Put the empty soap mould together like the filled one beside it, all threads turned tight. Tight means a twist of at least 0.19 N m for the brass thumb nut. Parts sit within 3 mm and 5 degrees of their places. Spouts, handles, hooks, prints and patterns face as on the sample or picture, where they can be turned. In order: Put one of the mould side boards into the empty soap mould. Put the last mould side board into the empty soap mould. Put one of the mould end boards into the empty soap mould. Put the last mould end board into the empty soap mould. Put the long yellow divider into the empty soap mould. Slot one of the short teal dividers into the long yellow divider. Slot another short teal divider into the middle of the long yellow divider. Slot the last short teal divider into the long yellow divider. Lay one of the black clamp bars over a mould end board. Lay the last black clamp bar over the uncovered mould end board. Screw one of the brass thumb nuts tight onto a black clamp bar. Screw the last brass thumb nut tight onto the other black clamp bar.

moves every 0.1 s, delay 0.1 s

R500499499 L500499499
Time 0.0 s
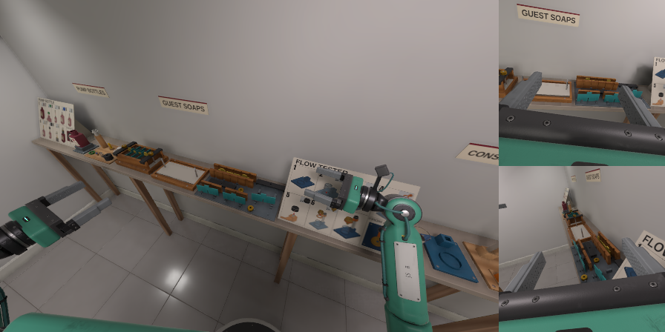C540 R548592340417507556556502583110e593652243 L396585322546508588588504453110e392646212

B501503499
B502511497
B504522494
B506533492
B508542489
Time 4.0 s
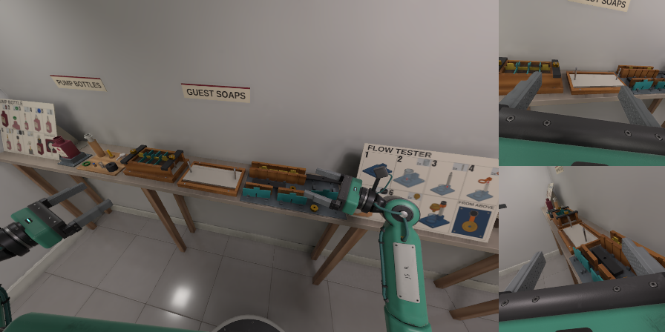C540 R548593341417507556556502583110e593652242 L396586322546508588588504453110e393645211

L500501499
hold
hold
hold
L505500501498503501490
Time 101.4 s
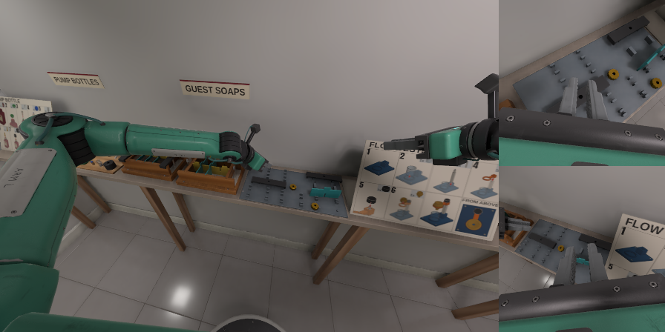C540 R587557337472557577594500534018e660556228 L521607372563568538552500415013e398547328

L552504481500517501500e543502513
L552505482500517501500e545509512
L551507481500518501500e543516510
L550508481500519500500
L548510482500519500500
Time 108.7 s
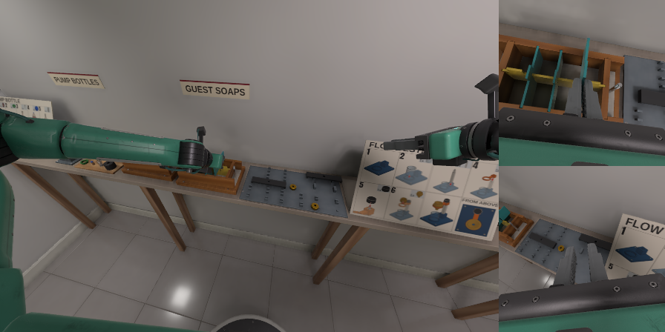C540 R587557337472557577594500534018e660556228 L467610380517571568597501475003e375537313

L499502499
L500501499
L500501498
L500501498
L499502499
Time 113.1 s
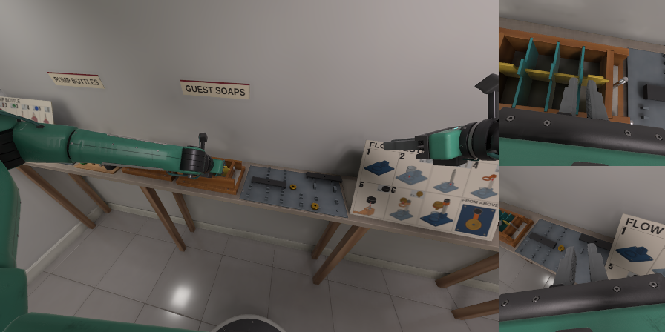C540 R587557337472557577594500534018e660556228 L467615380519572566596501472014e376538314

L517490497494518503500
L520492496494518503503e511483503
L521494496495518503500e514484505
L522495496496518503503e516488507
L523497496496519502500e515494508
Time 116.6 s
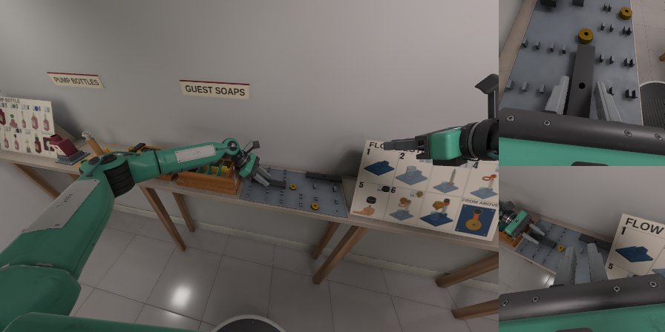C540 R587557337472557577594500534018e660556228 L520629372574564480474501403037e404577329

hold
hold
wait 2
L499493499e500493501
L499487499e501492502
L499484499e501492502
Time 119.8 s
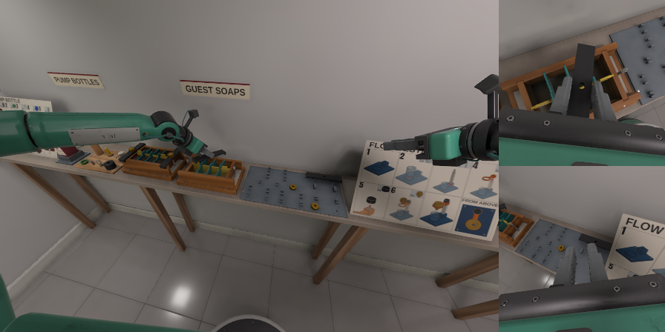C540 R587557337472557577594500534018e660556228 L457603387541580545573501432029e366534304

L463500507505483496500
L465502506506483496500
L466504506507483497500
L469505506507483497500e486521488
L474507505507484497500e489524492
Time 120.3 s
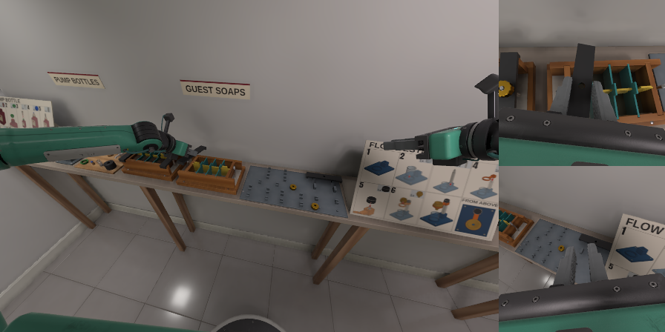C540 R587557337472557577594500534018e661556228 L438604391528572564591502458029e357538294

L479509504507485498500
L488510502506490499500
L495510500503495499500
R500499499
L500501499
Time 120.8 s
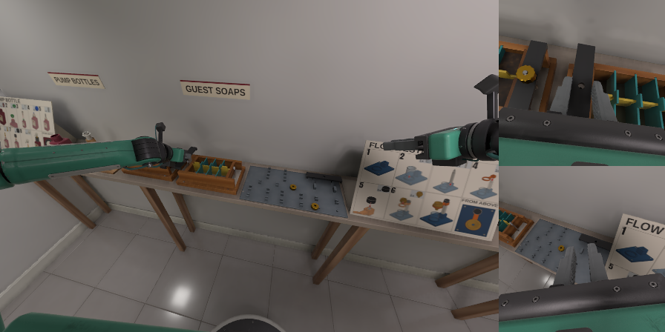C540 R587558337472557577594500534018e661556228 L431610392518565574597501476029e353548292

hold
hold
L500501499501499500500
L500503499
L500503499
L501503499
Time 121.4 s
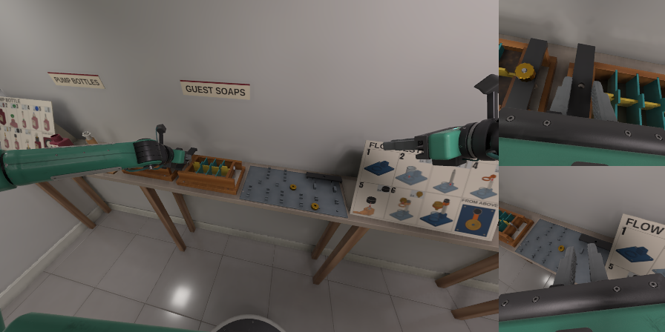C540 R587557337472557577594500534018e661556228 L431611392517564575597501477029e354549292

L500503500
L499502500
L500501499
L500501498
L500501498
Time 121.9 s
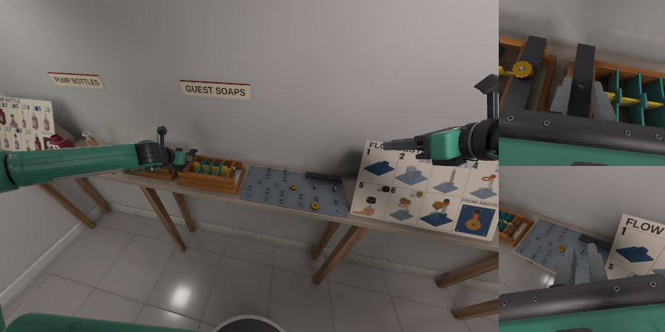C540 R587557337472557577594500534018e661556228 L431613392517564575597501477029e354549293

L499501499
hold
hold
L500499499
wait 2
L500502499500500501500
L500505499
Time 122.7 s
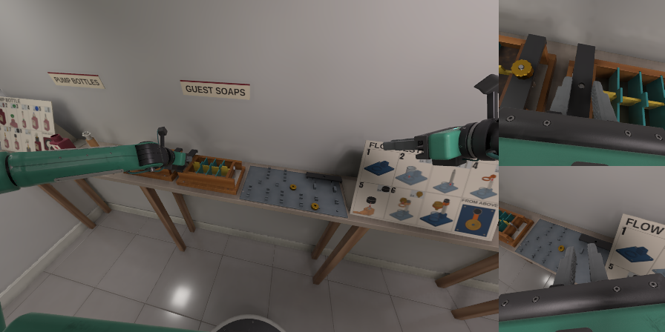C540 R587557337472557577594500534018e661556228 L431613392517564575597502477029e354550293

L500508499
L500508499
L499505499
L499502499
L500501499
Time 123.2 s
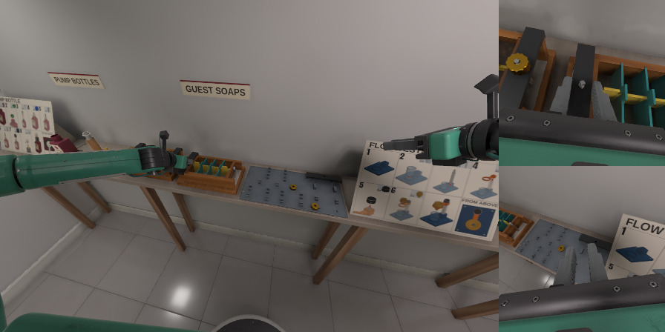C540 R587558337472557577594500534018e661556228 L431617392516564575597502477029e354552294

L500500499
hold
hold
L500500499500500500510
L500500499500500500507
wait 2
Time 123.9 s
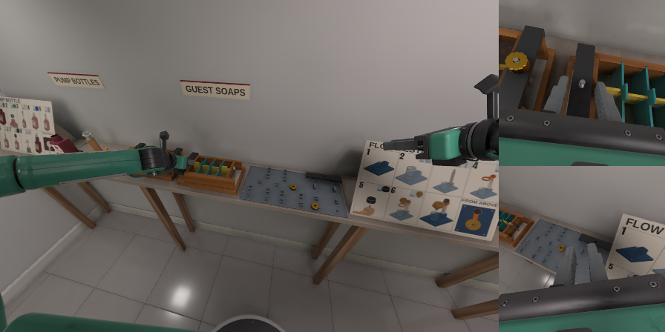C540 R587558337472557577594500534018e661556228 L431618392517565575597502477039e354552294

hold
hold
L500492499e502492501
L501486499499501500500e501489500
L507481498498505501500e502489501
L514481497496509501500e505485504
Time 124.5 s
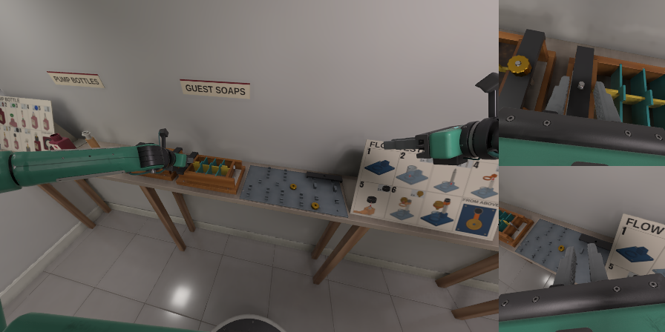C540 R587557337472557577594500534018e660556228 L431614392517565574597502476036e354549293

L527483496494513501500e512479511
L541484496494516502500
L550486495494516503500
L554488494494516503500e530480528
L556491494495516503500e533481529
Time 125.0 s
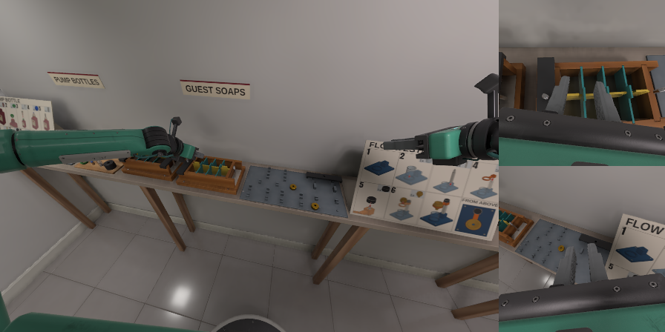C540 R587557337472557577594500534018e661556228 L448606391531572562589502454036e361540300

L557493494495516503500e535486529
L556495495496516502500e535491528
L555496494497515502500
L556497494498514502500
L555499494499514501500
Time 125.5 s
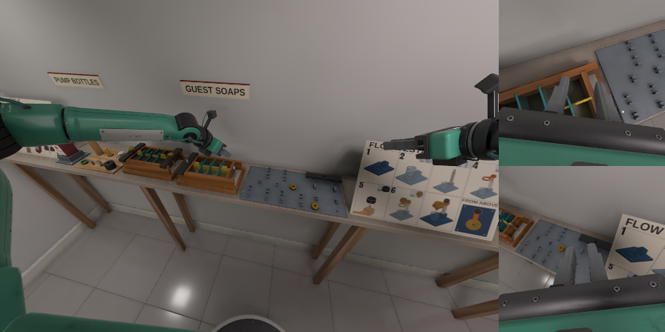C540 R587557337472557577594500534018e660556228 L478604388542579545572501430036e379533314

L556499495499515501500e538504523
L555500495500514500503e539506522
L555501495500514499500e539511521
L554502494501514499500e538515519
L555503495501515498500e540518518
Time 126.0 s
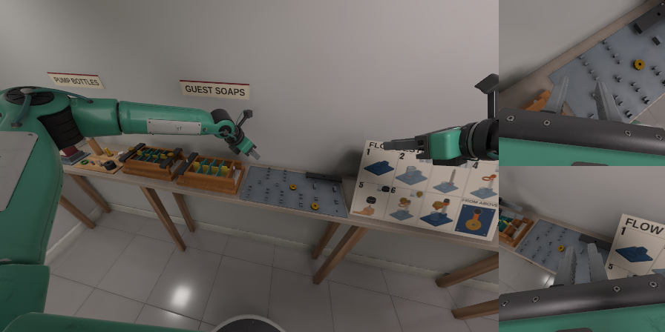C540 R587557337472557577594500534018e660556228 L508604385551580531551501414039e399535326

L554504495501514497500
L554505495502514496500
L554506494502514495500
L554507494502515495500
L554509494502515494500
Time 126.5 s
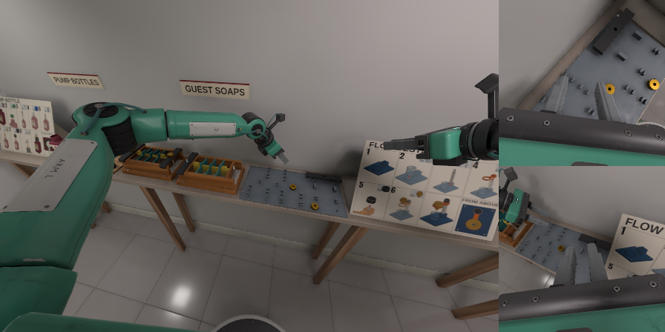C540 R587557337472557577594500534018e660556228 L538607382562577517526501403039e420546334

L554511495501515493500
L553512495501515492500
L551515494501516491500
L547518494500515490500
L538520494500514491500
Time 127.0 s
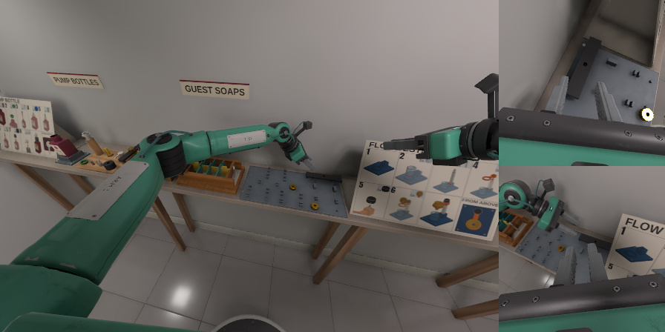C540 R587557337472557577594500534018e660556228 L567613379573568499497501400039e444567335

L528519495500513492500
L516516496500510493500
L508513496500506495500
L502507498500503498500
L500501498500501499500
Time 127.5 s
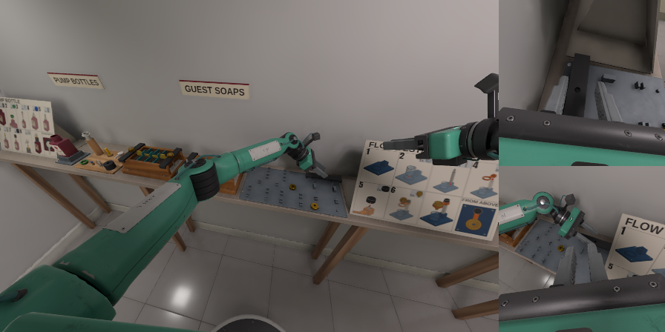C540 R587557337472557577594500534018e660556228 L581623377580558482477501403039e463582329

hold
hold
hold
hold
L498498500
hold
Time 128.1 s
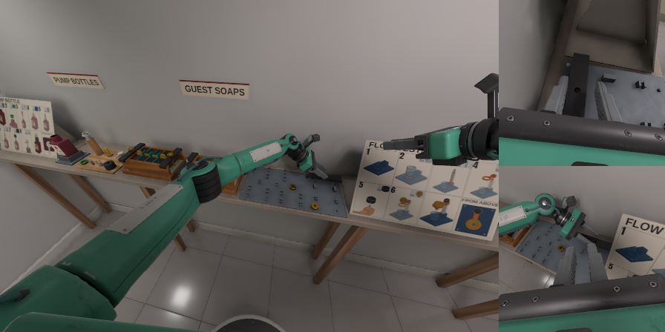C540 R587557337472557577594500534018e660556228 L581624377580557481476501403039e464582329

hold
L499498499
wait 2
L499504500
L500509501501500501500
L500509500
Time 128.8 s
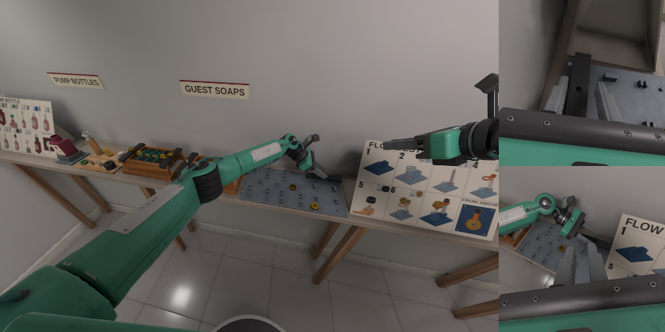C540 R587557337472557577594500534018e660556228 L581625378580557481476501403039e465582329

L499506499
hold
hold
L499498499500500500461
hold
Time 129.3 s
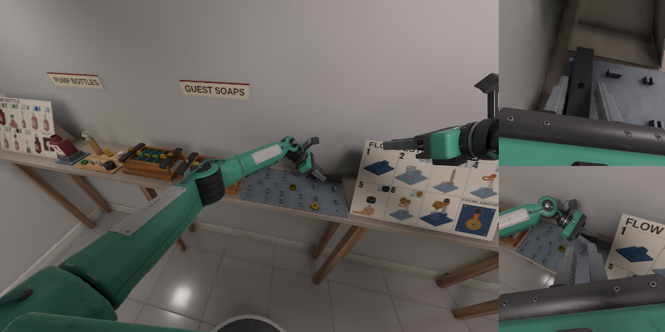C540 R587557337472557577594500534018e660556228 L581627378579558481476501403037e467584328

hold
hold
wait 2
L499493499
L499486499
L499474498
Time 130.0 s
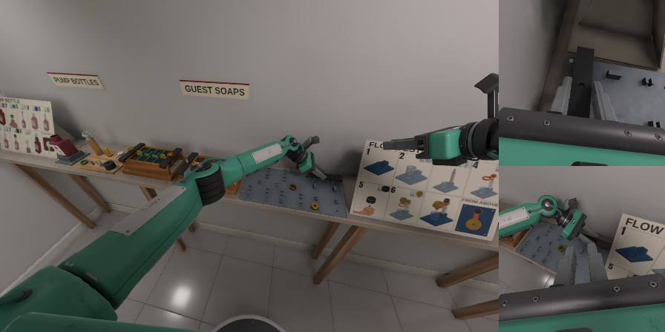C540 R587557337472557577594500534018e660556228 L582626378579558481476501403029e467583328

L498465498
L498459499
L498457499
L499458498
L499461498
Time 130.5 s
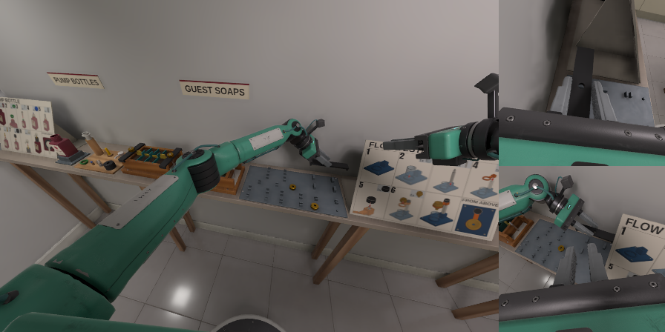C540 R587557337472557577594500534018e660556228 L581607378579558481476501403029e464574331

L499471498
L499481499
L499491499
L499496499
hold
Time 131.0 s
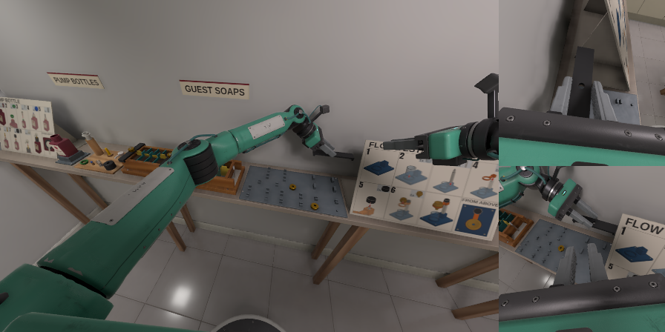C540 R587557337472557577594500534018e660556228 L581596378579558481476501403029e463567332

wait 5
L499499498
hold
hold
L498499499
L497499499500498501500
L494498500501494503500
L487497501501490505500e481486506
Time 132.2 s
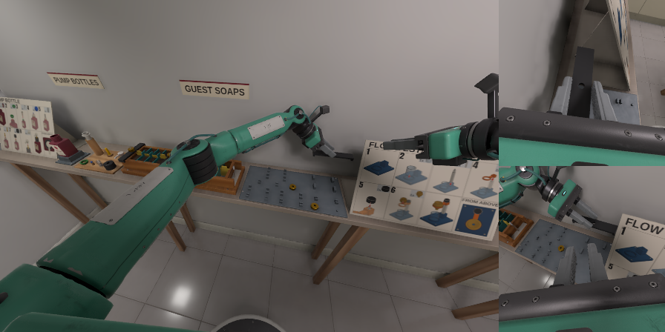C540 R587557337472557577594500534018e660556228 L581597378579559483478501402029e462567332

L478498501501486508500
L470499500501484509500
L464499499500483509500
L460500499499483508500
L458500499499483507500
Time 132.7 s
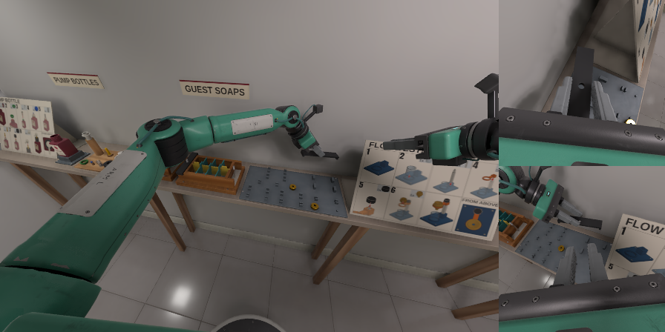C540 R587557337472557577594500534018e660556228 L567597379571570505506501400029e445555335

L456501499498482507500
L454501499498481506500
L452501499498481505500e471464491
L450501498498481504500e472465489
L450502498499481502500e472468487
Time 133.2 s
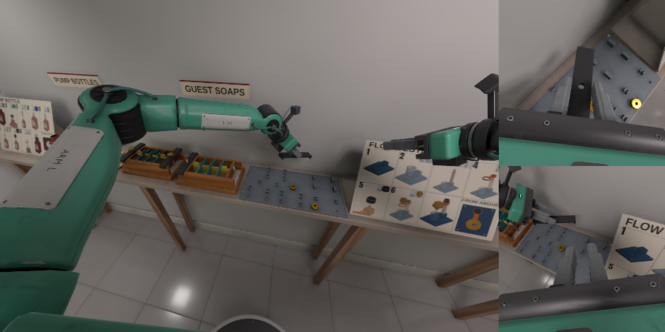C540 R587557337472557577594500534018e660556228 L543598380558578525539501408029e427536333

L450503498499481500500
L450503498500481499500
L450503499501481499500
L451503499502480498500
L452504499503480497500
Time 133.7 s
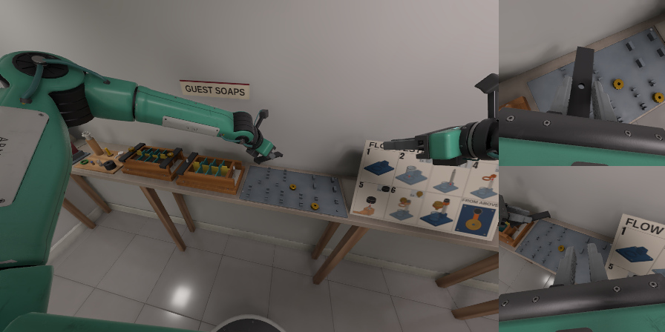C540 R587557337472557577594500534018e660556228 L517600379546577544568501427029e411522326

L454505499505481496500
L456505499506482496500
L459506499507482496500e471516494
L462506500508483496500e476517495
L467507500509483496500e482521498
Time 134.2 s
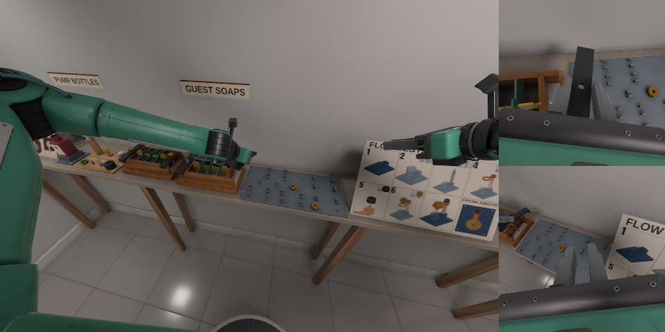C540 R587557337472557577594500534018e660556228 L494603379532568565589502454029e394526321

L472508500509483496500e490524502
L480510500507486497500e496520504
L489512500504492499500e501515505
L495510499502496500500e502510504
Le503505503
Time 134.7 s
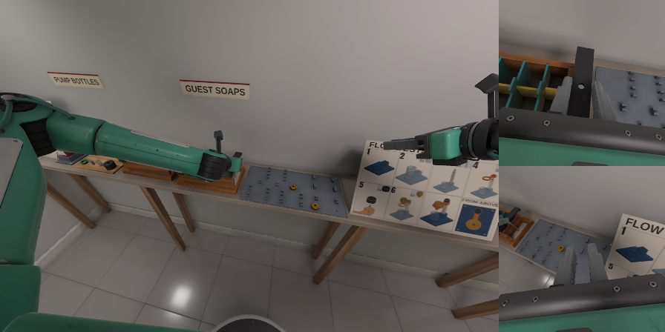C540 R587557337472557577594500534018e660556228 L483608380519559579597502475029e389536321

L499500499
hold
hold
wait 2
L499499500
hold
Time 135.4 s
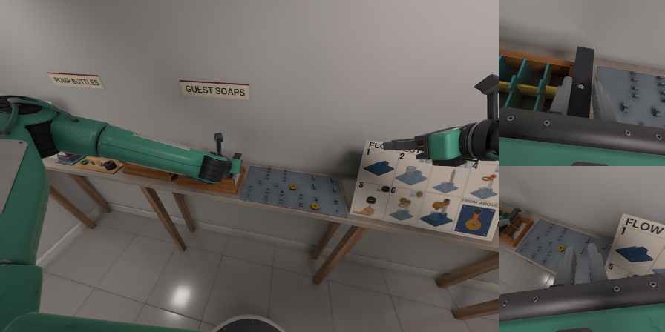C540 R587558337472557577594500534018e660556228 L483609380518558579597502476029e389537322

hold
L500500499
hold
hold
L499501499
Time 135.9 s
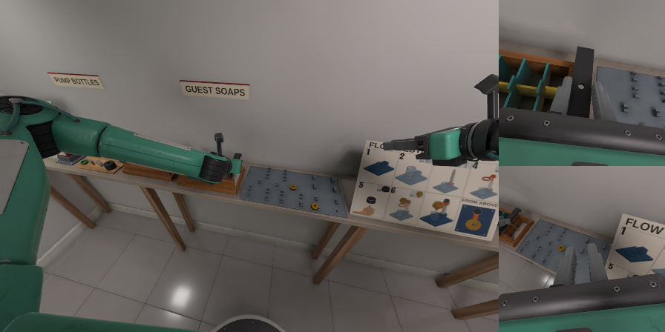C540 R587558337472557577594500534018e660556228 L483610380518558579597502476029e389538322

L499503498
L499504498
L499503499
L499502500
L499501500
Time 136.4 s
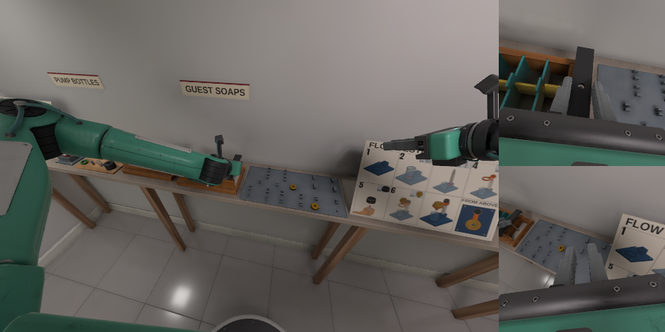C540 R587558337472557577594500534018e660556228 L483612380518558579597502476029e389539323

L499501498
L500501498
L500501498
L499501499
L499501499
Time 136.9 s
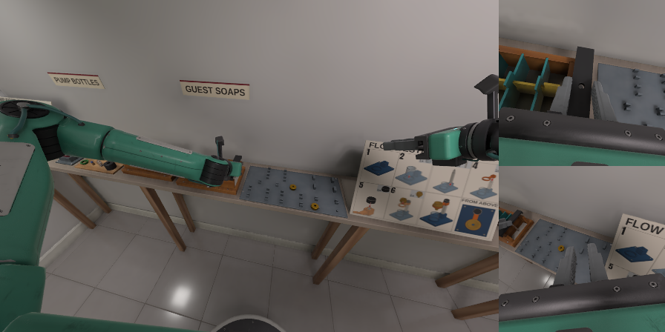C540 R587558337472557577594500534018e660556228 L483613380518558579597502476029e390540323

hold
hold
hold
L499505500
L499510500e504505503
L498509499
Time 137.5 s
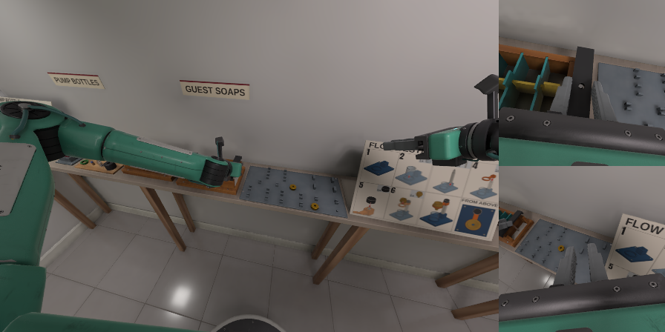C540 R587558337472557577594500534018e660556228 L483614380518558579597502476029e390541323

L499505499
L499502499
hold
hold
L499500499500500501510
L499500499500500501507
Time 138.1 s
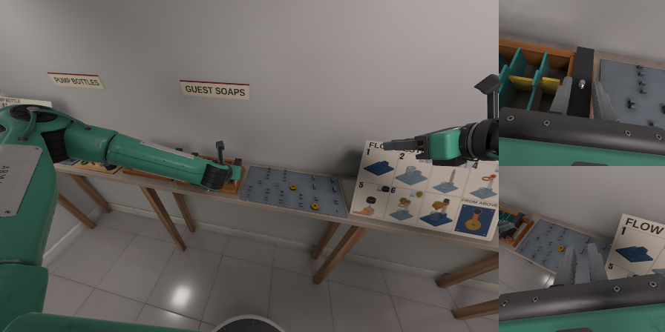C540 R587558337472557577594500534018e660556228 L483617380518558579597502476029e390542324

L499499500500500500500
hold
hold
hold
L499493499
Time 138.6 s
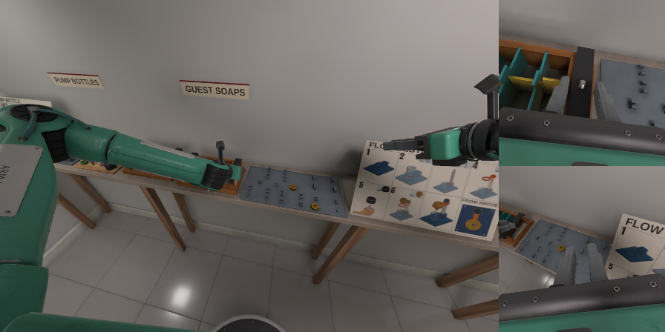C540 R587558337472557577594500534018e660556228 L483617380518558579597502476036e391542324

L500487498499500501500
L505485494495498502500
L512488488490497502500e519480504
L524493484485495502500e530478508
L534497481483494503500e542484513
